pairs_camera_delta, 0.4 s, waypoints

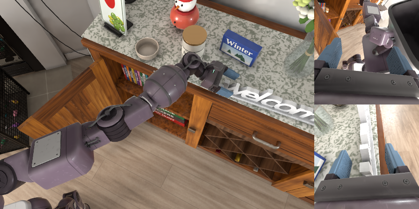R 274 -73 935, 90 44 5, -39 85 -36, 70. L -912 22 718, 99 6 12, 5 66 -75, 94. Camera 1805, -5 -41 -91

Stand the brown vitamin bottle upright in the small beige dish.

R: position x=-40 y=-10 z=-36 rotation rx=-0.2 ry=-1.4 rz=-2.9 | L: position x=+0 y=+0 z=+0
